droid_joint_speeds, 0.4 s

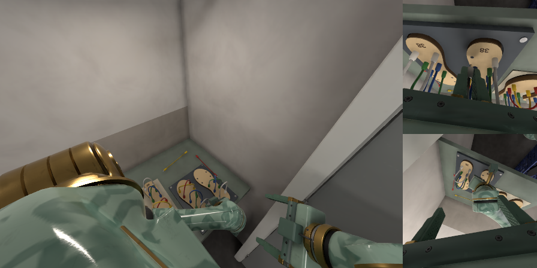R joints 75 32 -90 134 71 -68 7, 310 37 306, 18 63 -76, -83 -32 -46, 100. L joints 2 15 -40 106 103 141 -126, 306 229 62, 15 55 -82, -96 26 0, 11. Torso joints 462. Base. Head 46 39. Camera 91 61 706, 54 56 -63, 72 -70 0

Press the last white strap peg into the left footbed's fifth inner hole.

[0.00, 0.00, 0.00, 0.00, 0.00, 0.00, 0.00, 0.09, -0.02, -0.03, -0.01, -0.14, 0.16, -0.27, 0.27, 1.00, 0.000, 0.000, 0.000, 0.000, 0.00, 0.00]
